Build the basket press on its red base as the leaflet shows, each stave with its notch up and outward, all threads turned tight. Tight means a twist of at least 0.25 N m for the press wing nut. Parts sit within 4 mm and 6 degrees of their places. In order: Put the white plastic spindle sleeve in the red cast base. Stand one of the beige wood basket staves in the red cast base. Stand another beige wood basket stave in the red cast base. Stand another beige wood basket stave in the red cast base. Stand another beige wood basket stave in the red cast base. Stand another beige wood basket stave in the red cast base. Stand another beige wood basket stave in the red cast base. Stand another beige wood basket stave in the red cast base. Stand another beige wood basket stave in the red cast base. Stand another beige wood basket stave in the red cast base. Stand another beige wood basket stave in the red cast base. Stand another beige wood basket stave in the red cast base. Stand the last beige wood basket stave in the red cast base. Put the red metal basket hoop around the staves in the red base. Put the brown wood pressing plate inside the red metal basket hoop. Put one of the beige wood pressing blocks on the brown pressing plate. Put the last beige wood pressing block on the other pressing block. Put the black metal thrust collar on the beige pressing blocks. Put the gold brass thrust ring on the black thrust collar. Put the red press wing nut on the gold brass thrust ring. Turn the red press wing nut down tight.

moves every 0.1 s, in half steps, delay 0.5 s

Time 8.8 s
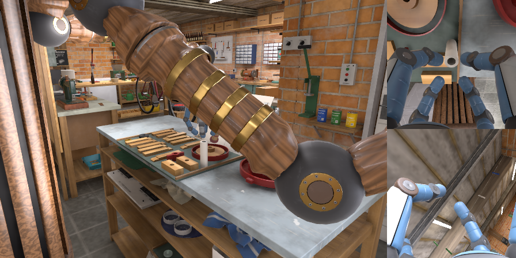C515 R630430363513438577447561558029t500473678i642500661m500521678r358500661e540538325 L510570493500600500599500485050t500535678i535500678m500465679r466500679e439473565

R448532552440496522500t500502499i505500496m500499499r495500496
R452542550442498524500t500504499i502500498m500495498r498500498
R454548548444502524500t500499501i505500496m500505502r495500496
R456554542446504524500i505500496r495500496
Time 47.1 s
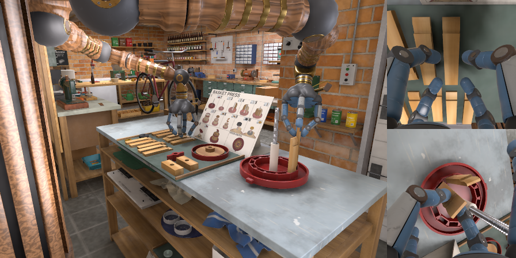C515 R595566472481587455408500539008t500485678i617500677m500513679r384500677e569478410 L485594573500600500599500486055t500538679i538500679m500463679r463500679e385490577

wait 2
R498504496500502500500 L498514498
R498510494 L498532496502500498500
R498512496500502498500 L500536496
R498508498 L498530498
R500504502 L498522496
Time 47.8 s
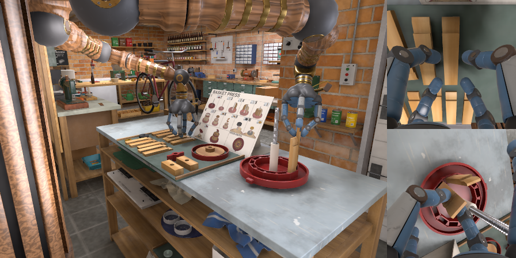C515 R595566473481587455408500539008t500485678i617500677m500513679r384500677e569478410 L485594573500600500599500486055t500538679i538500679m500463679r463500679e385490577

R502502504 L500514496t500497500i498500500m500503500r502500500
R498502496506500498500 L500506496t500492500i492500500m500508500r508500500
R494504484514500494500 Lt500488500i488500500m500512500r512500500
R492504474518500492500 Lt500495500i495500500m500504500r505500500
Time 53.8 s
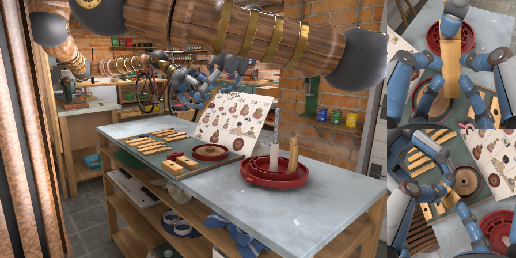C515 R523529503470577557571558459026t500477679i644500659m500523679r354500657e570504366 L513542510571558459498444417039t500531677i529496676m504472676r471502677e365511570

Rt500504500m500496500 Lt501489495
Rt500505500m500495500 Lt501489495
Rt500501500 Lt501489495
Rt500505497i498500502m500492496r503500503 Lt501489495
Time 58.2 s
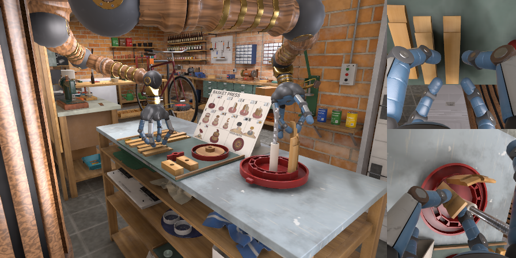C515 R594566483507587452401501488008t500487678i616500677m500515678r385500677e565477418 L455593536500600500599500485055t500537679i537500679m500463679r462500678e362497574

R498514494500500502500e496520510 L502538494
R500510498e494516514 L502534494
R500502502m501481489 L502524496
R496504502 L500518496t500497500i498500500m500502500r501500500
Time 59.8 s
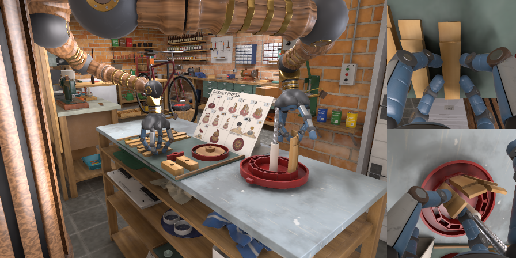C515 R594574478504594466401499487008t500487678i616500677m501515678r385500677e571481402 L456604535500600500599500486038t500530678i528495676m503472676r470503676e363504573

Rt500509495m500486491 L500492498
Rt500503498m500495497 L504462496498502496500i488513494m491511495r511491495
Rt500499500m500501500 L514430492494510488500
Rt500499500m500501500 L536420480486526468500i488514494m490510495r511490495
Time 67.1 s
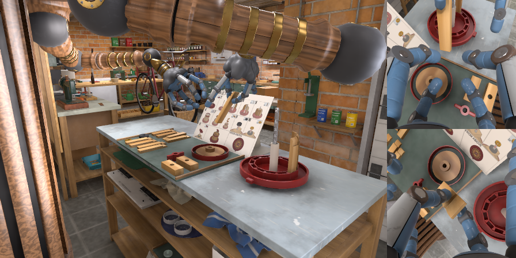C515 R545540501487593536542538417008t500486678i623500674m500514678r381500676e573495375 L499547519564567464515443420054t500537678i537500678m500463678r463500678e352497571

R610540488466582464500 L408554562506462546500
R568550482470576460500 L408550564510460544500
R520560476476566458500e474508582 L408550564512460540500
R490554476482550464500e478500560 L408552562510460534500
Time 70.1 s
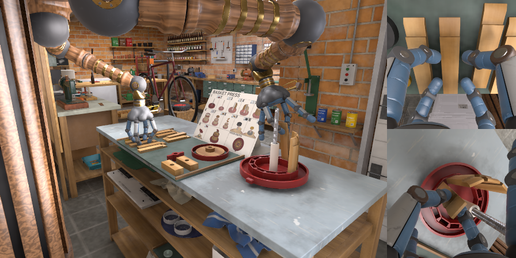C515 R587569491529587461420500440008t500486678i624500674m500514678r381500676e566481417 L432603566500600500599500486055t500537679i537500679m500463679r462500679e339485568

R510512482512500508500 Lt500493495i481501492m498511493r510498493
R506514490506500506500 Lt500488493i476501490m498516490r515496490
R502516496 Li481503492
R500514496 Li486507494m496513493r514495493
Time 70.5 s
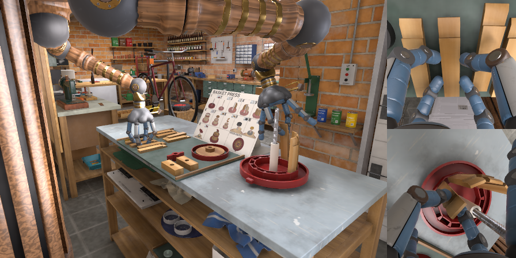C515 R589570489524592469420501440008t500486678i624500674m500514678r381500676e568482410 L432603565500600500599500486043t500531680i538500679m502468680r469502680e339485568

Li488510494m493511494r512493494
R500500496 Li488512494m492511495
Lm491510495r511492495
Li488513494r511491495
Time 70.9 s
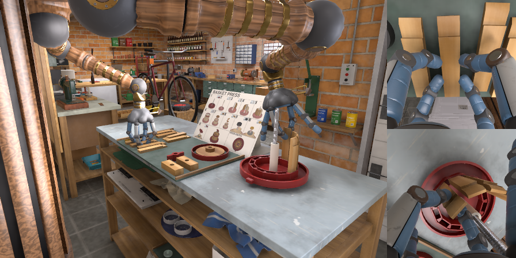C515 R590574487521594473420500440008t500486678i624500674m500514678r381500676e570484404 L432603566500600500599500486037t500529678i529494676m504472676r472503676e339485568

Rt500509495i504500497m500486492r501500500 L502492498500500498500
Rt500503499i502500499m500495498 L504464496i488515494m490510495r511490495
Rt500499500i501500500m500501500r499500500 L512432488500506496500
Rt500499500m500501500r499500500 L540422468496520490500m489510495r511489494
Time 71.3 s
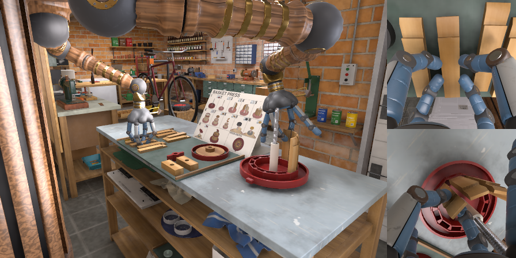C515 R590574487521594473420500440008t500486678i624500674m500514678r381500676e570485404 L432603566500600500599500486037t500529677i529495676m504472676r472504676e339485568

R500496496t500498499m500502499 L570426450492534484500
R500470496t500498499i499500500m500502499 L584430440490540478500t501490495m488510495r512488494
R502438498t500494500i507500495m500506500r491500495 L588430438492542474500
R500400498t500493501i514500490m500507501r485500491 L588434436492542472500t501490495m487510496e522508510
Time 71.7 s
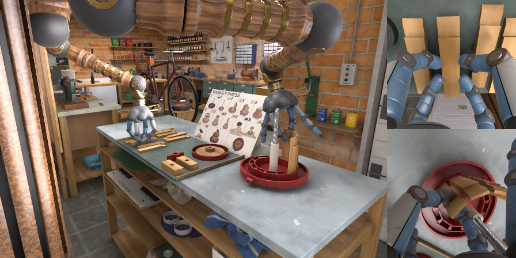C515 R590574487521594473420500440011t500485679i623500675m500515679r381500676e570485404 L435594564503600500598497482037t500529678i529496677m504472676r472503676e338480568

R498374498502498500500i518500487m500506501r480500487 L588438434492540468500e522524506
R488368500506490494500i515500489r483500487e504432480 L592440434494540464500t501490495m486511495r512487494e520536506
R478374502512478490500i510500492 L594444432496540460500
R462392500518460496500i506500495r492500494 L594448432496538458500
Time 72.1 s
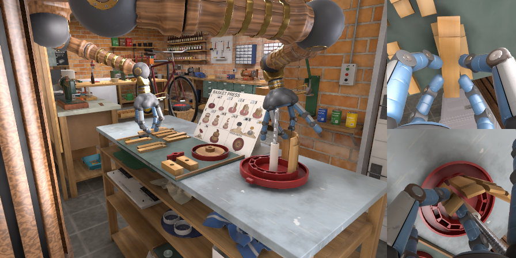C515 R591565487521594473420500440019t500481678i626500673m500519678r377500674e570481404 L454578551518598491586480454037t500529677i529496677m504472676r472503676e342476570

R450398502524442504500r495500496 L596444434498536456500
R436416504528426510500i502500498 L594442432500536454500
R424432508530414514500 L592440432502534452500
R410452512528408516500e508544420 L590438436504532450500
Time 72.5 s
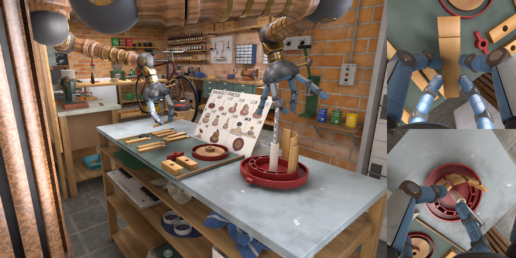C515 R588541488527594480426507434027t500477679i642500661m500523679r359500662e572466398 L472567539535591480564461434038t500529677i529496677m504472676r472503676e346481572

R400468516528406514500e506568440 L584440440504528450500
R390488522528404514500 L566450454504520460500
R380504526530406512500 L546462468504514470500
R374514528538410510500 L522480482502508482500
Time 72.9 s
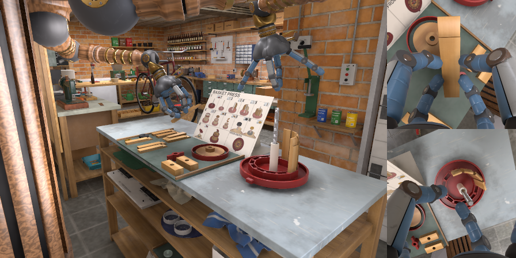C515 R574522491524596514469521407027t500476679i645500658m500523679r354500658e574460378 L493554524556576468529446421038t500529677i529496677m504472676r472503676e353492572

R376516526542416508500
R398512520540434500500 Lt501490495i487514494r511487495
R424510516532454492500 Lt501490495
R458506508518476494500 L500498498t501489495
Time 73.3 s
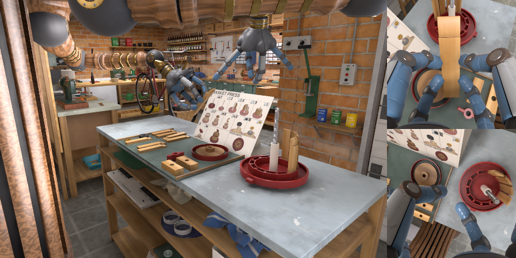C515 R550518497495591541534540415027t500476679i646500658m500523679r354500658e574475369 L509543514570559460499445417038t500529677i529496677m504472676r472503676e359502572

Lt501489494
R498500498502500502500 L500500498t501489494
Lt501489494r512487494
R496500498 Lt501490495
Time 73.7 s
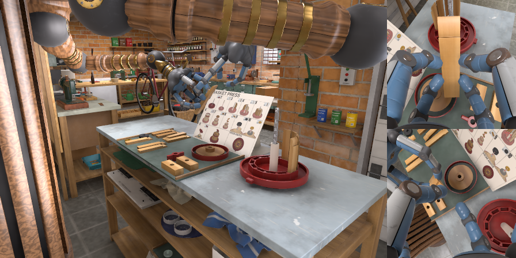C515 R527520503472579555570556455027t500476679i646500658m500523679r354500658e572495367 L509542513571557459496445417038t500529677i529496677m504472676r472503677e359503572

R490506502502500500500 Lt501490495
R484516508 Lt501489495
R476530514502502498500 Lt502489495
R470542518t500503500m500497500 Lt502489494
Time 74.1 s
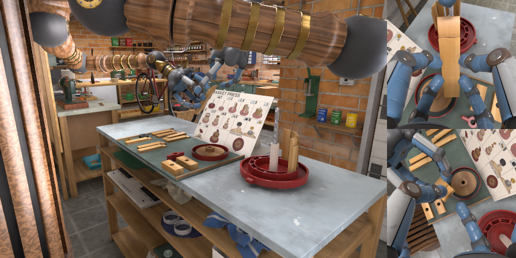C515 R526521503471577557571557459027t500476679i646500658m500523679r354500658e572497367 L509542514571557459496445417038t500529677i529496677m504472676r472503677e359503572

R472540514t500502499m500496498 Lt502489494
R478530508t500506497i496500504m500491496r504500503 Lt502489494
R488514502t500504500i501500500m500496500r500500499 Lt502489495
R496504498r499500499 Lt502489495
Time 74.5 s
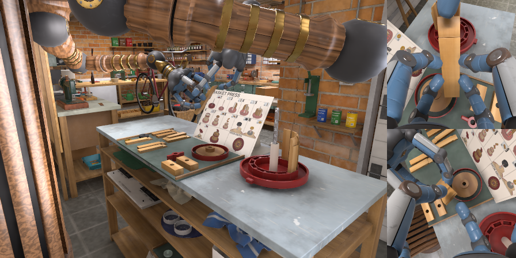C515 R522525505471577558571557459027t500476679i646500658m500523679r354500658e572499369 L509542513571557459496445417038t500529677i529496677m504472676r472503677e359503572

Rm500499502 Lt502489495
Rt500504501m500496501 Lt502489495
Rt500505500i501500499m500495500 Lt502489494
R498498498t500505500m500495500 Lt502489494
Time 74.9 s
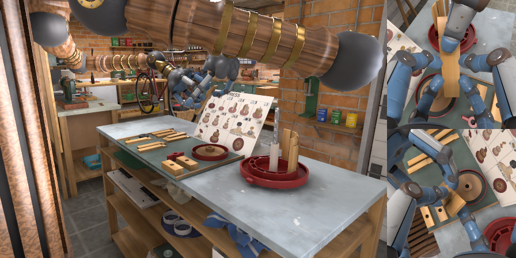C515 R518532508472577558571557459016t500481677i645500659m500517677r357500660e571503372 L509542514571557459496445417038t500529677i529496677m504472676r472503677e359503572

Rt500503498i501500499m500494497r501500501 Lt502489495
Rt500507495i498500502m500487492r507500506 Lt502490495
Rt500510492i493500505m500483488 Lt502490495
Ri490500508r508500506 Lt501492496i490506496m495509496r509496496
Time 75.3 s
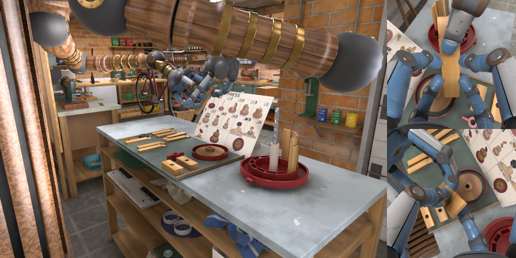C515 R518532508472577558571557459012t500484679i645500659m500516680r354500657e571503372 L509542514571557459496445417038t500529677i529496677m504472676r472503677e359503572

Rt500511493i491500507m500483489r508500506 Lt500497499i497504499m496503499r503497499
Ri495500504r508500506 Lt500501500i501500500m500499500r499500500
Ri498500502r508500505 Lt500501500m499498500r498499500
Rt500511494r508500505 Lt500502500i502501500m499498500r498499500
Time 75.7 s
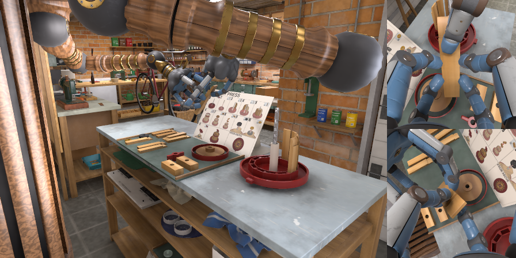C515 R518532508472577558571557459009t500485678i642500662m500514679r358500661e571503372 L509542513571557459496445417038t500529677i529496677m504472676r472503677e359503572

Ri499500501r508500505 Lt500502500i502501500m499498500r497499500
Rr508500505 Lt500506500i506502500m498494500r493498500
Rr509500505 Lt500511500i512504501m496488501r488497501
Rr508500504 Lt500511501i510504502m496489502r490498502
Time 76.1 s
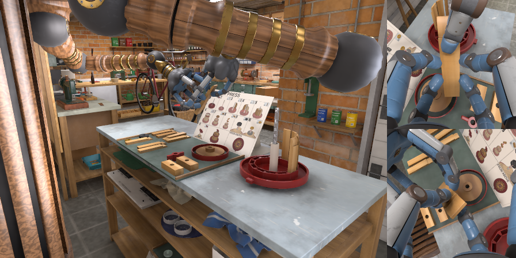C515 R518532508472577558571557459008t500486678i631500670m500514678r367500668e571503372 L509542514571557459496445417041t500531678i531495677m505470677r470504677e359503572

Lt500506501i506503502r494498502
Ri499500500r505500502 Lm499497501r497499501
L498498498
R506498496498502500500i498500501 L492496500t500498500i497501500m500502500r502500500
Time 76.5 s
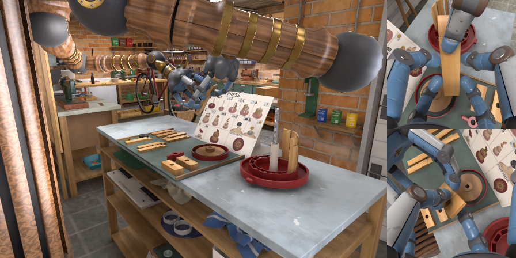C515 R518532508472577558571557459008t500486678i629500671m500514678r377500674e571503372 L509542514571557459496445417052t500537678i536497677m503465677r464502677e359503572

R548496486486516500500i495500503 L470488516500498506500t500495500i495501500m500504500r504500500
R594494478474530498500i494500504 L444488534498494512500
R618492478464544496500e514426518 L426516548496484528500t500499500i497500500m500501500
R624490482458554492500 L418552556496476542500t500495498i491500497m500508497r508500497
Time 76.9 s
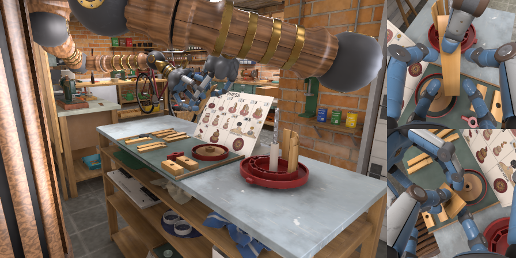C515 R518532508472577558571557459008t500486678i628500671m500514678r384500677e571503372 L509542514571557459496445417066t500543679i542499679m500458678r458500679e359503572

R626496488460560488500i501500499 L414566564506470542500t500499500i498500499m500501500r501500500
R622508492462562484500 L412566566518466538500t500495498i493500497m500506498r506500498
R610534496466564480500 L408562564522464536500t500493498i491500496m500509497r509500497e470448496
R596558500468564476500i499500500 L406560564522460534500t500501501i504500501m500498501r498500501e476466494
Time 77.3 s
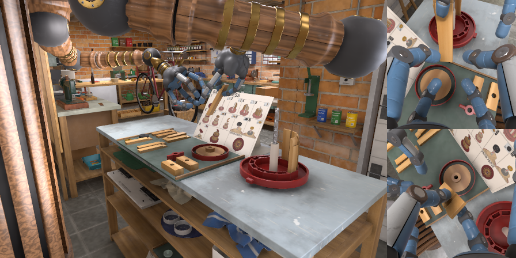C515 R536531504484586548560547436008t500486678i623500674m500514678r384500677e573492372 L499543521567564462507444418058t500539679i538500679m500461678r461500679e350496571

R582584506472564472500i497500501 L406556566518456534500t500504502i507500503e480480494
R568598506476562468500 L404552568514454532500e484486492
R538600490480558466500i496500502 L404552568508454532500
R510592472486550468500i495500502e480540572 L404552570502454534500
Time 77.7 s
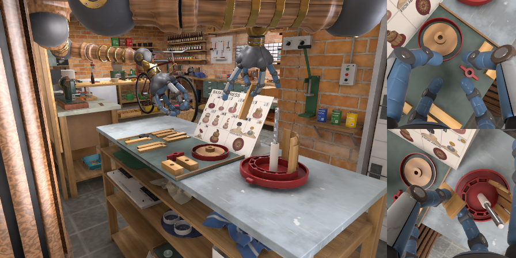C515 R566537502512597520520517404008t500486678i624500674m500514678r385500677e574476383 L476560538551585487547461421044t500532676i529500675m500469676r469500676e341484569

R494570466490538472500 L406552568494454532500
R490546468494526480500 L408556568488454530500
R490524480496512488500 L410564566482456528500
L416566564480460524500
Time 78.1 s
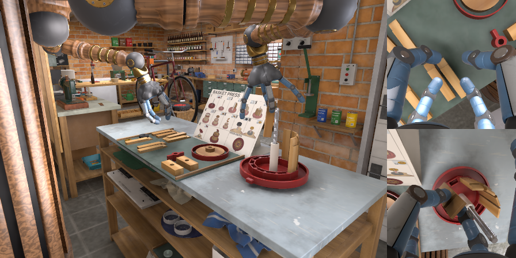C515 R579555502533594495481501402008t500486678i620500675m500514678r385500677e571476402 L457571552533594506574478437055t500538679i537500679m500463678r463500678e334480566

R498500498 L432554552488468516500
L450538534498476510500
L474518514502488506500
hold
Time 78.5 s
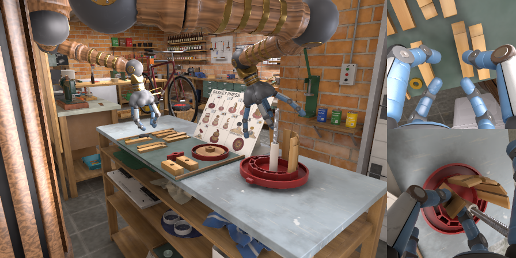C515 R578566495545588482461500408008t500486678i616500677m500514678r385500677e569482408 L434586570507600502596494471056t500538679i538500679m500462678r463500678e331480564

hold
hold
hold
hold
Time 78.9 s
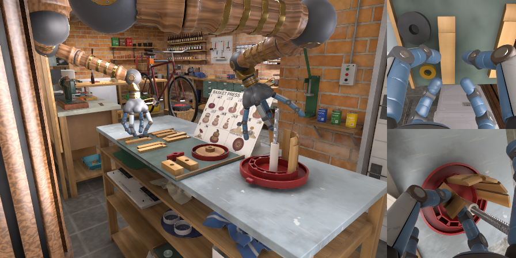C515 R578566496545587481461500408008t500486678i616500677m500514678r385500677e569482409 L424594576501600499599499486056t500538679i538500679m500462678r463500678e328483563

R502498494504502498500 L498510500
R504500492506502498500 L498522500502500500500
R502506492 L500528498
R500510496 L500528496
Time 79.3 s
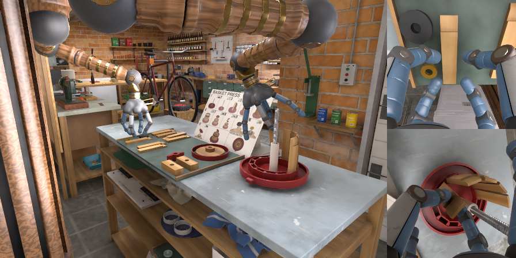C515 R578566496545588481461500408008t500486678i616500677m500514678r385500677e569482409 L425594576500600500599500485056t500538679i538500679m500462678r463500678e329482563

R500512498 L500520498
R498510498 L500510500
R494506498 L500508496
R492502498 L500510492
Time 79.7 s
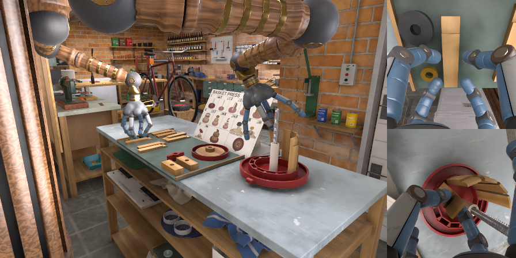C515 R578567495545588483461503408008t500486678i616500677m500514678r385500677e569482407 L424598577500600500599500485056t500538679i538500679m500462678r463500678e330485563

R500502496504500506500 L500508492
R512502492506500512500 L502504494t500497500i497500500m500501501r502500501
R522506488508500516500 L502502496t500492500i491500500m500506501r508500500
R522508486508500518500 Lt500488500i488500500m500511501r512500500
